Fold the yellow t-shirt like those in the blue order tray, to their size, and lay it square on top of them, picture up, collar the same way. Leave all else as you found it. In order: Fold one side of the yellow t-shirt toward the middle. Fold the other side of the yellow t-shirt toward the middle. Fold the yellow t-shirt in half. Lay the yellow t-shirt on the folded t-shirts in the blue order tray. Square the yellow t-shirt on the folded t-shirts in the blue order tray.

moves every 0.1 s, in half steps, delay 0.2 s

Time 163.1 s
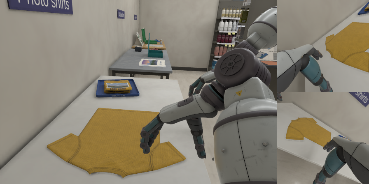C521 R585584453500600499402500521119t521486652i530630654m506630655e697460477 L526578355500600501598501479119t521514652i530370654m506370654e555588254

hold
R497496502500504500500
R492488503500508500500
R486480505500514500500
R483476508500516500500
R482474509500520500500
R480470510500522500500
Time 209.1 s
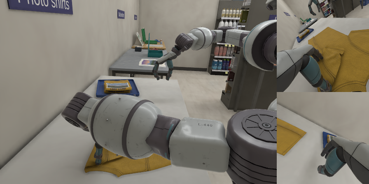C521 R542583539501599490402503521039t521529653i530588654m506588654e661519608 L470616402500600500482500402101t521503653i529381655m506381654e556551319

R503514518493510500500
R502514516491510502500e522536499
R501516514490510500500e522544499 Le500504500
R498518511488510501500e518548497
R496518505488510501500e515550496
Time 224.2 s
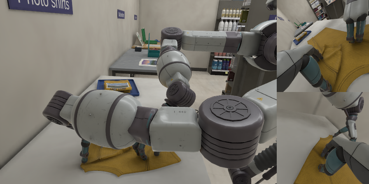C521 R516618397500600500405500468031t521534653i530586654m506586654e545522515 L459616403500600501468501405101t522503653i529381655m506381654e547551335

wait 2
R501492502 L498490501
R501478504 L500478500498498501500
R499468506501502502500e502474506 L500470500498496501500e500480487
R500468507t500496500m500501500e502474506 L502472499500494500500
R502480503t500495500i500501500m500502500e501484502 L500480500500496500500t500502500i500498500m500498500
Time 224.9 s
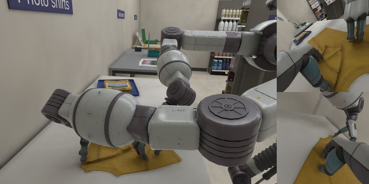C521 R516616398501600500405501468032t521533653i530586654m506586654e545520516 L458613403500600500469500405101t522503653i529381655m506381654e547549334

Re501496504
hold
hold
hold
R503486518500504500500t500501500 L505486496500494500500m500501500
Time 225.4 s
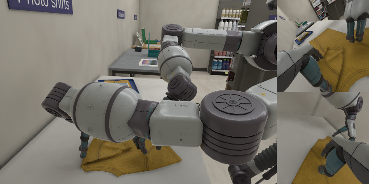C521 R516612399500600501405500468039t521528653i530587654m506588654e546518517 L458610403500600500471500404105t521505653i530379655m506379655e547548333

R506472538498508501500t500503500i500497500m500497500 L511474494500486500500t500496500i500504500m500504500
R510466566498510501500t501505499m500499500e519478561 L516468491502480499500t500493500i500507500m500508500
R514470585500512500500t500501500i500499500e525474572 L520470490502476499500t500490500i500510500m500510500
R514476600502514499500t500501500i500499500e531474584 L520472487500472500500t500489500i500511500m500511500
R516482606500516497500t500507499i500495499m500498500e537480592 L525476486500470500500t500489500i500511500m500511500
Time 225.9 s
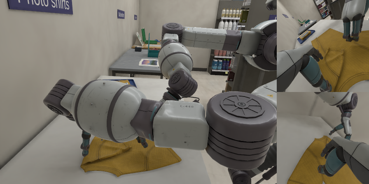C521 R517607408499600500404499473033t522531653i530585654m506586654e549514527 L461606402500600500480500402095t522500654i529385655m506385654e550546325

R514486605499516498500t500499500i500499500m500499500e541484587 L527482489501468502500t500490500i500511500m500511500
R512492599502514499500t500501500i500499500e541492580 L533490490502468499500t500490500i500511500m500511500
R509494591503512500500t500496501i500503501e540492573 L537492492500470500500t500491500i500511500m500511500
R510500586502512499500e541496570 L544500492500470500500t500491500i500511500m500511500
R510502586502512499500e543498570 L556502495503468500500t500491500i500511500m500511500
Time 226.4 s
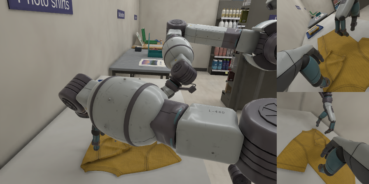C521 R521603433499600500401499486031t521533653i530583654m506585654e559511549 L467600399500600500508500400062t522484654i529402655m506402655e560543310

R508500587502512499500m500499500e547500568 L566500495503466500500t500491500i500507500m500506500
R509500588502512499500e550496565 L578498493500464500500t500490500i500506500m500505500
R509502588500512500500e553498563 L587500492500464500500t500499499m500502499
R508504587500512500500e554498562 L594500491502464499500t501490498i500510498m500506499
R507502582500512500500 L598500490502462499500t500499500i501502500m500502500
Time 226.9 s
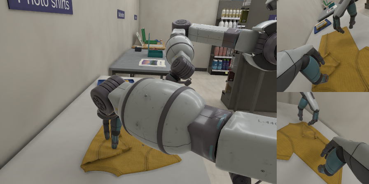C521 R524604457500600500400500497033t522531653i530585655m506584654e572511566 L486601397500600499539499408035t522471653i529416655m506415654e574540294

R508504577502512499500 L600502489502462499500t500497500
R508504570502510499500 L600502492502464499500t500499500i500499500m500501500
R504504562502508499500e542500538 L598502490502464499500t500488497i500507498m500504499e564486459
R504504552500508500500e536498528 L595502493499464498500t499501500i500499500m500499500
R503504538500508500500 L590502492499466498500t499502501m500499501
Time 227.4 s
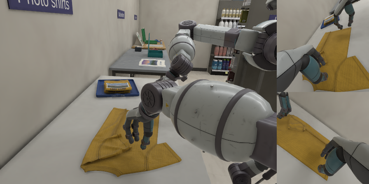C521 R525604476500600500400500506033t522531653i530585655m506584654e585512580 L510601395499600500566501425025t522465652i530420654m506418654e592537280

R503504528 L584502494499470498500m500498501
R502508516502504499500 L575506493500472497500
R500504510 L564502494500474500500
R499506506500504500500 L552502496500476500500
R499508506 L539502498500480500500
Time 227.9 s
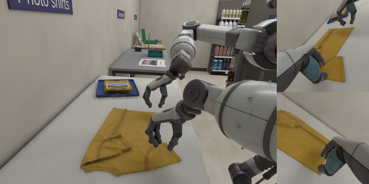C521 R526605482500600500401500511033t522531653i530585655m506584654e590513583 L531602393500600500584500446029t521467653i530418654m506417655e603535274

R499508506500502500500 L527506499499484498500
R498510504501502502500 L517510499499488498500
R498510504 L514516502499488498500
R500512503500502500500 L511518502500490500500
R500510503 L510520503500492500500
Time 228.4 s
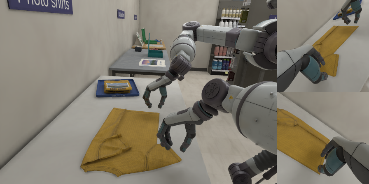C521 R526608484500600500401500513033t522531653i530585655m506584654e590514583 L537604392500600500591500458029t521467653i530418654m506417655e605536274

R498510501 L507520502500494500500
L504516502500496500500
hold
R500500500
hold
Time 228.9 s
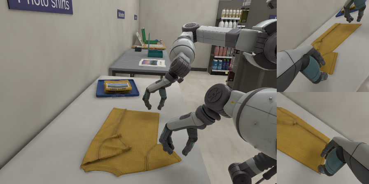C521 R526609484500600500401500514033t522531653i530585655m506584654e590516583 L539608393500600500593500463029t521467653i530418654m506417655e605538274

hold
hold
hold
L502498499
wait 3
R500508500 L498508504
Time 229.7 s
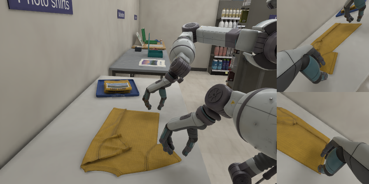C521 R526609484500600500401500514033t522531653i530585655m506584654e590516583 L539607393500600500593500463029t521467653i530418654m506417655e605538274

R500514500 L493514508
R500520500 L491522512499498498500
R498522501500502500500 L491524512
R498524501 L491526512
R500522500 L491526512
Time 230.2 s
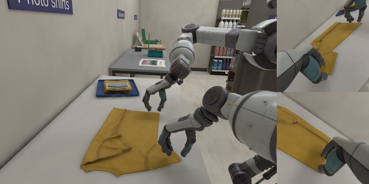C521 R526613484500600500401500514033t522531653i530585655m506584654e589518583 L538611395500600500593499463029t521467653i530418654m506417655e602541276

R500520500 L491522512
R500518500 L493518510
Re496496498 L496510505
hold
hold
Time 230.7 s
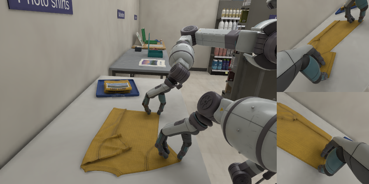C521 R525618484500600500401500514033t522531653i530585655m506584654e588520582 L536616397501600500593499463029t521467653i530418654m506417655e599545278

hold
hold
R500502500 L500502500
R500504500 L500504500
R500506500 L500506500
R500508500 L500506500
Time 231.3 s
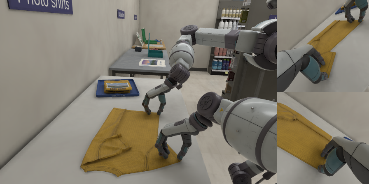C521 R526618484500600500401500514033t522531653i530585655m506584654e588520582 L536616397500600500593500464029t521467653i530418654m506417655e599545278

R500508500 L500506500
R500508500 L500506500
L500508500
R500506500
Rt500501500i501500500
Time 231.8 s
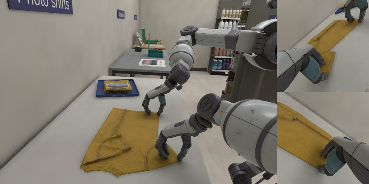C521 R525618484499600500401499514033t521531653i529584655m506584654e588520582 L536617397500600500593500463029t521467653i530418654m506417654e599545278

hold
Li500499501m499499500
Ri500501500
Rm500501501
Li500498500
hold
Lm501499500
hold
Lm501499501
L500506500501498502500
R500506500501500502500 L500506500501498504500
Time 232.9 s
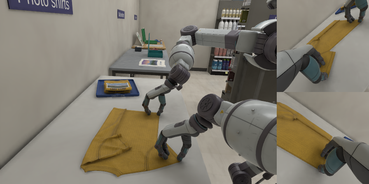C521 R526618484499600500401499514032t521532653i530585654m506584654e588520582 L536617397499600500593501464029t521467653i530418654m506417654e599545278

Rt500499500 Li500498501
hold
L499508498m499500500
hold
Lt501499500
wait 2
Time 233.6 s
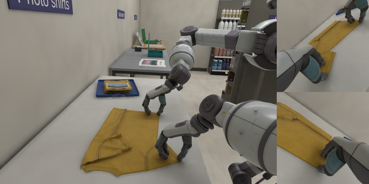C521 R526618484498600500401498515033t521532653i530585655m506585655e588521582 L536617397497600501593503464030t521467653i530417655m505417655e600546278

R498508501t500502500i500497500m500496500 L497508500t500497500i500505500m500504500
R496506501t500504500i500495500m500495500 L496508501t500495500i500506500m500505500
R494506502m500495500 L494506502i500507500m500505500
R491508502t500504500i500495500m500495500 L491508502t500495500i500507500m500505500
R493506500t500504500i500495500m500495500 L491508502t500495500i500507500m500505500
R493506500i500495500m500495500 L493506500i500507500m500505500
R491506502t500504500i500495500m500495500 L494508502t500495500i500507500m500505500
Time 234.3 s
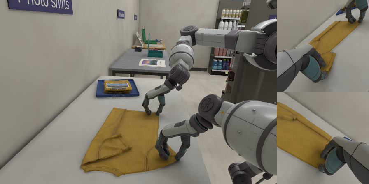C521 R524618484499600500401498514022t521535653i530578655m506577655e587521582 L535617398497600501593503464016t521462653i530426655m505424655e599546279

R491506502t500504500i500495500m500495500 L494508502t500495500i500507499m500505500
R494506502t500504500i500495500m500495500 L494506502t500495500i500507499m500505500
R494506502t500504500i500496500m500495500 L494508502t500495500i500507499m500505500
R494506502t500505500i500495500m500495500 L494506502t500494500m500505500
R493508500t500505500i500495500m500495500 Lt500494500m500505500
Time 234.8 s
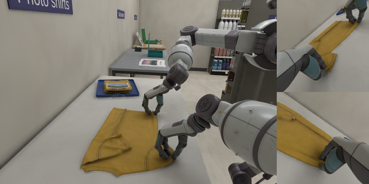C521 R523618485498600500401498514009t521541653i530570654m506570654e587521582 L533617398497600501593503464001t521456654i530436655m505432655e598546279

R493506500t500505500i500495500m500495500 L496508501t500492499m500505500
Rt500505500i500495500m500495500 L497508500t501491499i500503499m500505500
R498508501t500506500i500495500m500495500 Lt501493498i500502499m500501499
Rt500507500i500495500 Lt502482495i499510497m501504498
Rt500504499i500498499m500499499 L497506500t503472489i499518493m501507496
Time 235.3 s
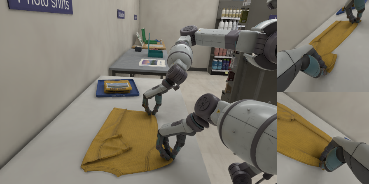C521 R522618485498600500401498514000t521545654i530564655m506563655e587521581 L533617398498600500593502464000t521453655i530436655m505438655e597546280

R498508501t502516495i499490496m500494497 Lt505464485i498523490m501509495
Rt503527490i499483493m501491496
Rt504536485i499478490m501488494 Lt505471487
R500506503i499480491 Lm501507496
hold
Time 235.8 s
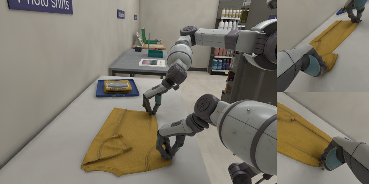C521 R522618484499600500401499514000t520545654i530560654m506560654e587521581 L533617398498600500593502464000t520446653i532439655m506441653e597546280

hold
hold
R497502502499500496500m502491495 L490488500498498494500
R495498504498500491500 L481472502497496490500
R495494504500500490500 L474462505498496487500
R495490504498500491500 L474462505499494488500
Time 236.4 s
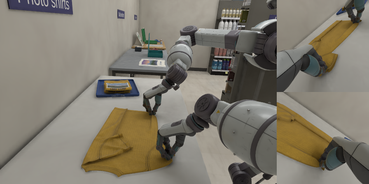C521 R522618485501600500401501514000t520546654i529559654m506560654e587520582 L532616398500600500594500465000t520446653i532439655m506441653e595546280

R494488502498500491500 L472464503498494491500
R491490502498500491500 L471466505498494491500
R491492502498500491500 L468468504497494492500
R490492503500500493500 L466472505497492492500t501502501i498497500m500495502e468486517
R490490503500500493500 L465472507498492491500
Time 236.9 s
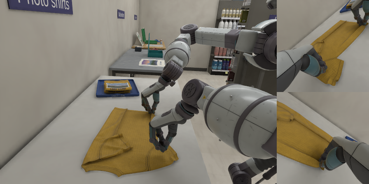C521 R520616485509600499401509514000t520546654i529559654m507560654e587517581 L525606399509600498595490470000t520446653i532439655m506441653e588543284

R488490501498500491500 L464474505498494491500
R487494502498500491500 L464474505498494491500t501501499
R486494501498500491500e491484492 L461476505497494492500t501499499i500502499m500499500
R484496502500500493500 L458476507497494492500t501499499
R484496502500500493500 L456480506497494492500i500502499
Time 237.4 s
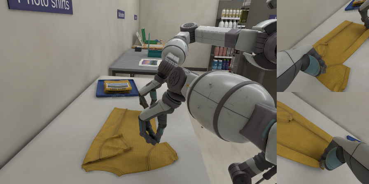C521 R518614486516599498402516514000t520546654i529559654m507560654e585515580 L517599400516599498596484476000t520448653i530434655m506436655e580541289

R485496504498500491500 L454478505498492494500t501498499
R485496504498500491500 L452480506498492494500m500501499e466490528
R482498503498500491500 L449484509497494492500e461490535
R484500502500500493500 L449488509497494492500m500501500e464490532
R488500501 L466494505
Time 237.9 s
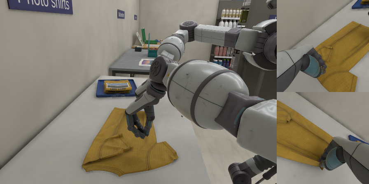C521 R514613486523597496404524514000t520547654i529559654m507560654e583513578 L504594402524597496595476482000t520448652i531435655m506437654e572539297

hold
hold
R503498500500500500500
hold
hold
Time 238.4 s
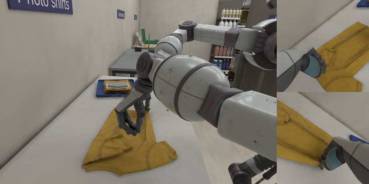C521 R512613487525597496404525514000t520547654i529559654m507560654e582512577 L500593403526597496595474484000t520448652i531435655m506437654e569538299

hold
hold
hold
hold
L520502497501504504500t501499500i500501500
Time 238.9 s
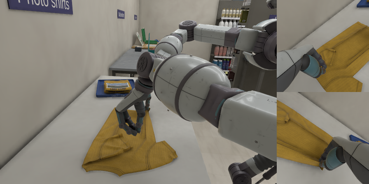C521 R512613487525597496404525514000t520547654i529559654m507560654e582512577 L500593403526597496595474484000t520448652i531435655m506437654e569538299

R500502500 L542502493503508508500t501505500i500495501m500494500
L556504490504510509500t501518501i501481502m500488500
L556506490506510511500t501525501i501478501m500475501
L552510493503510510500t500524500i500478499m500482500
L548512494503508510500m500485500
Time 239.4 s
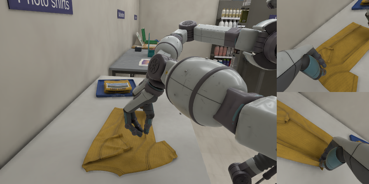C521 R513613487525597496404525514000t520547654i529559654m507560654e582512577 L511594401518598497596482477028t521466653i532417656m506420655e576539293

L546514495503508508500t500506500i499494499m500493500
L544514494503508508500e535498473
L542516493502506509500e533496475
L538516494502504509500t501499500i499501500
L536518495500502507500
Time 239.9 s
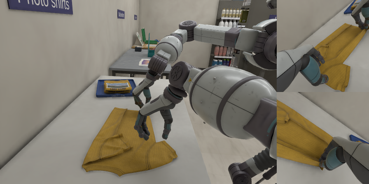C521 R512613487525597496404526514000t520547654i529559654m507560654e582512577 L521597400509600498595491471047t521476653i530408655m506409655e585540285

L532518496502502506500
L532522499502502506500
L530526497502502509500
L529528498502502509500
L527530499500500507500
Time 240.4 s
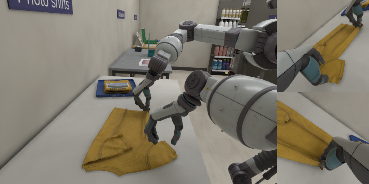C521 R512613487525597496404526514000t520547654i529559654m507560654e583512577 L528602399503600499595497469046t521476653i530409655m506409655e592541281

L526532501501500504500
L521532501501500504500
L513522500501500504500
hold
hold
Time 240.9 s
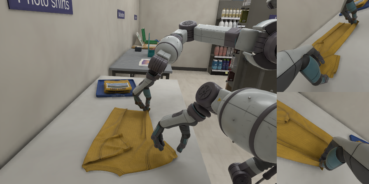C521 R512613487525597496404526514000t520547654i529559654m507560654e582512577 L534609399498600500595502469046t521476653i530409655m506409655e596545280

L500500500
hold
L498504501i500501500m500501500
L495512504t500496500i500503500m500502500
L493520508t500499500i500502500m500501500
L490526510t500498500i500502500m500501500
L490526510i500499500
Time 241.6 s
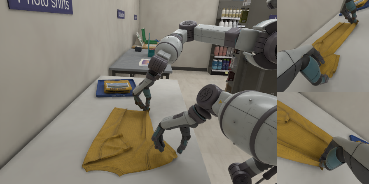C521 R512613487525597496404525514000t520547654i529559654m507560654e582512577 L533611399498600500595502469043t521474653i530411655m506410655e595546281

L493524510e487508510
L496516508500502500500i500499500
L498508504
L498502501
hold
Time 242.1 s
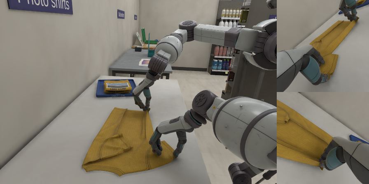C521 R512613487525597496404526514000t520547654i529559654m507560654e582512577 L531616402498600500595502468042t521473653i530410655m506411655e593548283

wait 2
L500502500
L500506500
L500508500
L500508500
Lm500499500
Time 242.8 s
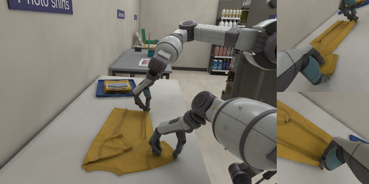C521 R512613487525597496404525514000t520547654i529559654m507560654e582512577 L531617402498600500595502468042t521473653i530410655m506411655e593549283

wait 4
Li501501500
hold
hold
L500506500t500497500i500503500m500503500
L497506500t500496500i499505500m500505500
L494506502
L494506502t500496500i500505500m500505500
L494506502t500496500i500505500m500505500
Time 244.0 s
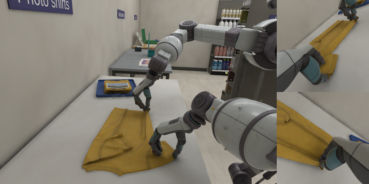C521 R513613487525597496404525514000t520547654i529559654m507560654e582512577 L531617402498600500595502468035t521471653i530415655m506415654e593549283

L493506500i500505500m500505500
L492506503t500496500i500505500m500505500
L494506502t500496500i500505500m500505500
L493506500t501495500i500505500m500505500
L493506500t501495500i500505500m500505500
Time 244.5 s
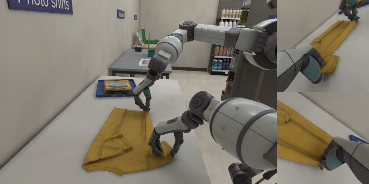C521 R513613487525597496404525514000t520547654i529559654m507560654e582512577 L529617403498600500595502468024t521467653i530422655m506422654e592549284

L493506500t500495500i500505500m500505500
L493506500t500495500i500505500m500505500
L493506500t500495500i500505500m500505500
L493506500t500495500i500505500m500505500
L496506501t500495500i500505500m500505500
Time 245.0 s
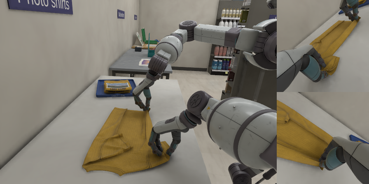C521 R513613487525597496404525514000t520547654i529559654m507560654e582512577 L528617403498600500595502468010t521460653i530430655m506430654e591549284

L497506500t500495500i500506500m500505500
Lt500495500i500506500m500505500
Lt500494500i500506499m500505500
Lt500494500
Lt501497500m500501500
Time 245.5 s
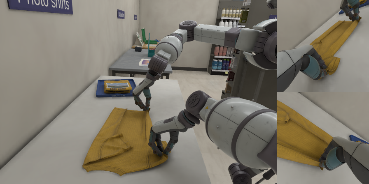C521 R512613487525597496404525514000t520547654i529559654m507560654e582512577 L527617403498600500595502468000t521455654i530436655m506436655e590550285

Lt502486496i499509497m501504498
Lt503475490i499517493m501509495
Lt504466485i499522490m501512494
Lt504468486
hold
